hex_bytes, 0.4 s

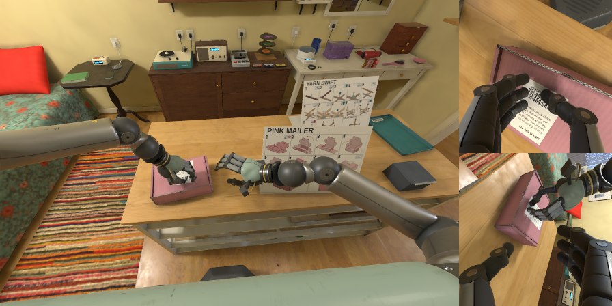R -12 520 336, -80 50 33, -41 -86 31, 65, tips 0 -42 145, 23 41 147, 0 41 147, -23 40 146. L -178 612 368, 34 94 8, -81 34 -48, 17, tips 0 17 143, 23 -18 146, 0 -18 147, -23 -18 146. Base. Head -5 50. Camera 1526, 0 77 64, 100 0 0

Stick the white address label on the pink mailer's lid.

7FA7FF80480080080079F8008008008008008008008008008008008007D3874555800800800A118008B48038007498038007597FF800754803800800800800800
